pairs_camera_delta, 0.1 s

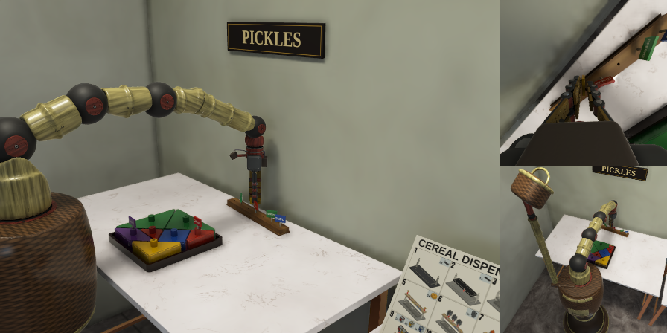R 18 118 1866, 1 95 31, -8 31 -95, 13. Base. Camera 757, -1 -95 -31

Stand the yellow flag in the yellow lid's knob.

position x=+1 y=+3 z=+0 rotation rx=+0.1 ry=+0.0 rz=-0.1 | base forward=+0 left=+0 turn_left=+0.0
